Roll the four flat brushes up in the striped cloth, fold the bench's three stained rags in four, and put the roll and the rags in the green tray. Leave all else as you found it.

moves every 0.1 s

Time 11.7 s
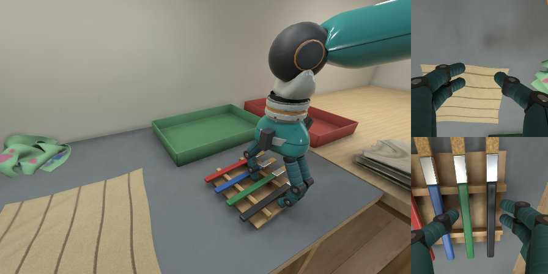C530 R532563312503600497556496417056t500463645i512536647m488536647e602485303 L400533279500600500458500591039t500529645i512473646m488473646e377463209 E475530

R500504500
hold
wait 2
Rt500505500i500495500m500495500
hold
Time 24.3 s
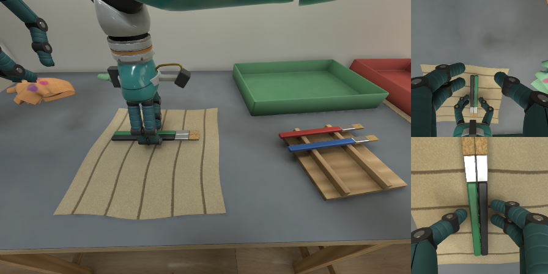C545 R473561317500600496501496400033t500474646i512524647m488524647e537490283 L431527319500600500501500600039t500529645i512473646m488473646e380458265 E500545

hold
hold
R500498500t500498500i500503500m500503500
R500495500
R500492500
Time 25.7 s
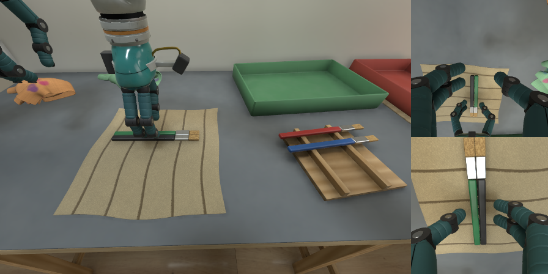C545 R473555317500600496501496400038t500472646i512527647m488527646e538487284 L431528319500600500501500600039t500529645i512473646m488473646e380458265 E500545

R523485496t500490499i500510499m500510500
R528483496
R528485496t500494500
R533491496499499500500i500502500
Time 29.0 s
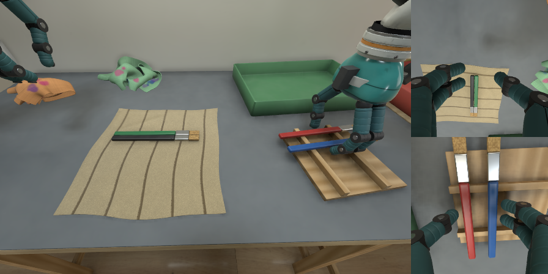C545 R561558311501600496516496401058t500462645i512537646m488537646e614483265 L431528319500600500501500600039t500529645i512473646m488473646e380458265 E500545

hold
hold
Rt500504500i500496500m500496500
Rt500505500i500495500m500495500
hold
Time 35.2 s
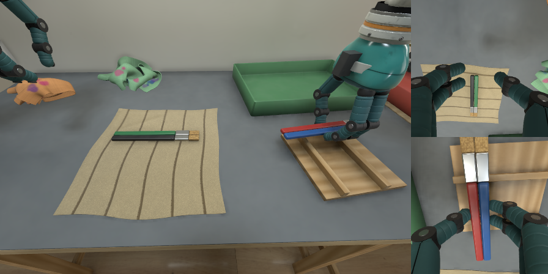C545 R557552311501600496515496401022t500481645i512520647m488520646e614481266 L430527319500600500501500600039t500529645i512473646m488473646e380458265 E500545

R473486502500501500500m500494499
R472486502
R469491502500502500500
R465497502500503500500m500494498
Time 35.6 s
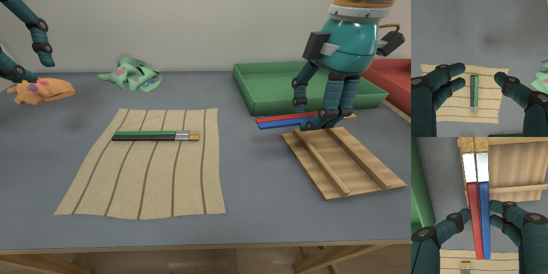C545 R544548312501600496513496401022t500481645i512520647m488520647e606482272 L431527319500600500501500600039t500529645i512473646m488473646e380458265 E500545

R463501502
R463500502500502500500
R463500502500502500500
R463500502500502500500e470501514
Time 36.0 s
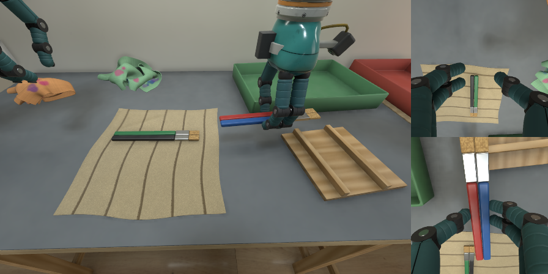C545 R527548313501600496510496401022t500481645i512520647m488520646e594484279 L431527319500600500501500600039t500529645i512473646m488473646e380458265 E500545

R463500502500502500500
R463499502500502500500
R463501502500502500500
R463500502500503501500
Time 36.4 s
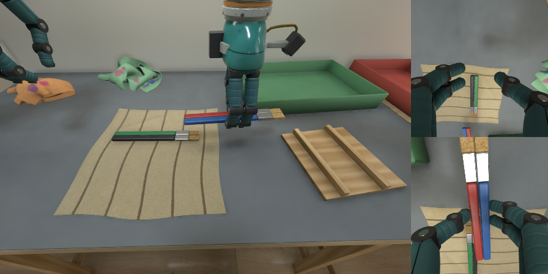C545 R511548314501600495506495400022t500481645i512520647m488520646e580485284 L431528319500600500501500600039t500529645i512473646m488473646e380458265 E500545

R463500502
R463499502501502500500
R463500502501502500500
R463500502500502500500
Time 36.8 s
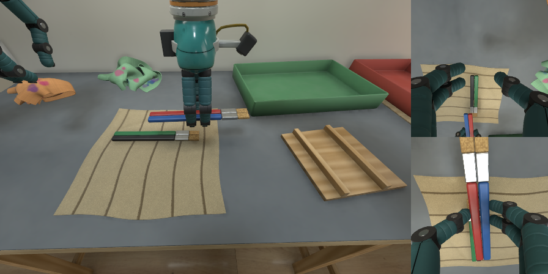C545 R494548315501600495503495400022t500481645i512520647m488520646e564486287 L431528319500600500501500600039t500529645i512473646m488473646e380458265 E500545

R463500502500502500500
R464500502501502501500
R469506502
R475511502500501500500
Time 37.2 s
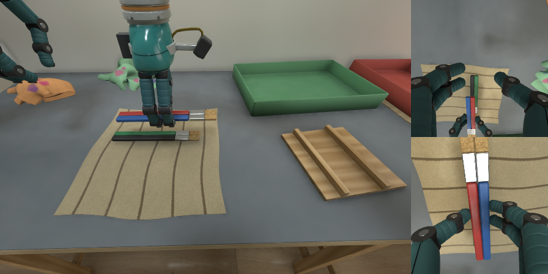C545 R480550316500600495501495400022t500481645i512520647m488520646e549485287 L431528319500600500501500600039t500529645i512473646m488473646e380458265 E500545

R477514502
R479514502
R487513501
R496511501
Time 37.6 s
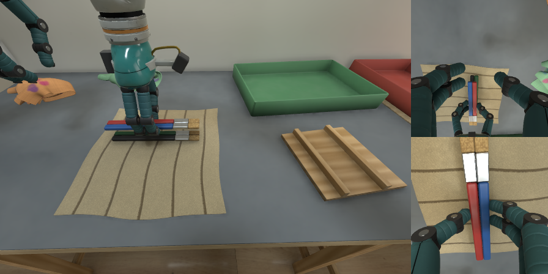C545 R473556316501600495500495400022t500481645i512520647m488520646e538487284 L431528319500600500501500600039t500529645i512473646m488473646e380458265 E500545

R500511500
R500511500
hold
R500502500
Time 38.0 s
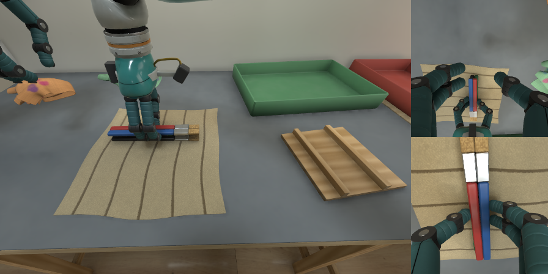C545 R473559316500600495500495400022t500481645i512520647m488520646e537489283 L431528319500600500501500600039t500529645i512473646m488473646e380458265 E500545

hold
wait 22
R500501501
R500503501
R500504501500501500500
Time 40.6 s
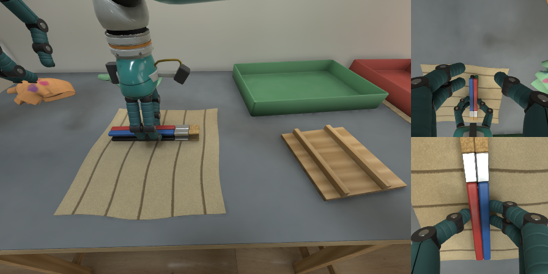C545 R473560317500600495500495400022t500481645i512520647m488520646e537489283 L431528319500600500501500600039t500529645i512473646m488473646e380458264 E500545

R500503501
hold
hold
Rt500507498
Rt500503499i500497499m500498499
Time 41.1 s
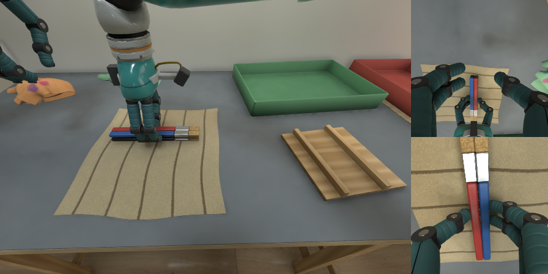C545 R473561317500600495500495400022t500481645i512520647m488520646e536490282 L431528319500600500501500600039t500529645i512473646m488473646e380458264 E500545

Rt500499500i500501500m500501500
Rt500498500i500502500m500502500
Rt500497500i500503500m500503500
Rt500496500i500504500m500504500
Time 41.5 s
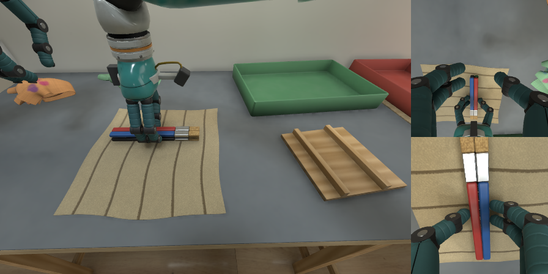C545 R473561317500600495500495400027t500478646i512522647m488522646e536490282 L431528319500600500501500600039t500529645i512473646m488473646e380458264 E500545

Ri500504500
Rt500497500
Rt500498500
hold
Rt500499500
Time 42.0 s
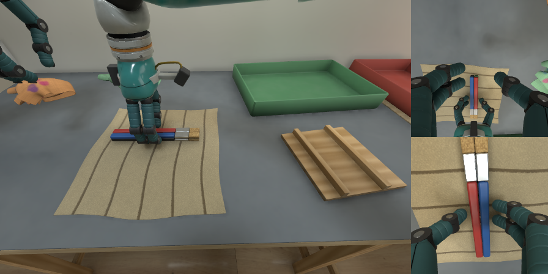C545 R473561317500600495500495400034t500474646i512525647m488525646e536490282 L431528319500600500501500600039t500529645i512473646m488473646e380458264 E500545

R500496500
R500489500
R500485500
R500485500
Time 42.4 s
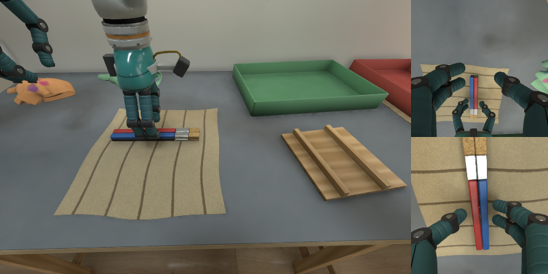C545 R473556317500600495500495400035t500474646i512526647m488525646e537488283 L431528319500600500501500600039t500529645i512473646m488473646e380458264 E500545

R500489500
hold
hold
R507500506 L510510506t500499500i500501500m500501500
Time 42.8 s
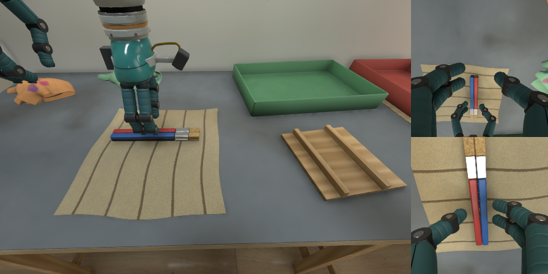C545 R473554317500600495500495400035t500474646i512526647m488525646e538487284 L431528319500600500500500600039t500529645i512473646m488473646e380458265 E500545

R513499511501500500500 L520519512t500497500i500502500m500502500
R516500514 L523522514499499500500t500490498i500507499m500507499
R515499514 L523521514499499500500t500496499i500503500m500503500
R514499513 L522521513t500489497i500508498m500508498
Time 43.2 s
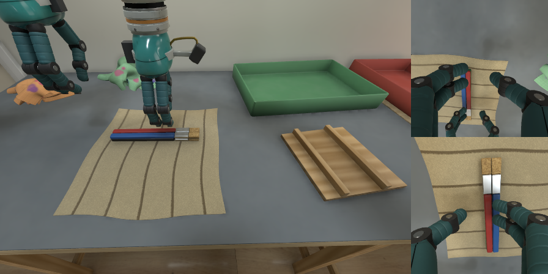C545 R480553323500600496499496400035t500474646i512526647m488525646e542486285 L441538325501600498500502600028t500523644i512477646m488477646e388464272 E500545

R514499513500499500500 L522522513500500500500t500504501i500498501m500498501
R515499514 L523522513499500500500i500497501
R515499514e508495504 L523521513
R515499513e508495503 L523521514
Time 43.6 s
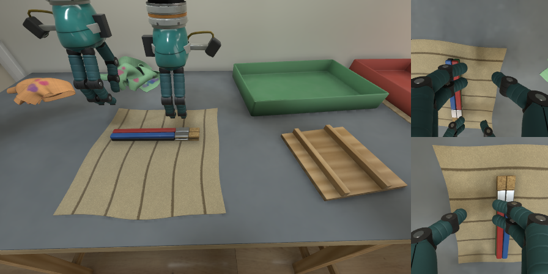C545 R486553329500600496500496400035t500474646i512526647m488525646e545485286 L451547331500600497500503600033t500526645i512475647m488476647e399471279 E500545

R514500513 L521521513500500500500
R509503510501500500500 L515517508m500499500
R504509505 L508515503
R502512503 L504514501
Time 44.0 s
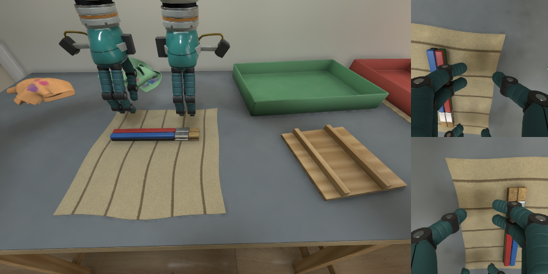C545 R490555333500600497500497400035t500474646i512526647m488525646e546485286 L457554334500600497500503600034t500526645i512475647m488475647e407476283 E500545

R502512504 L503513500
R502511504 L504513500
R502510504 L505512501
R501507502 L503508501
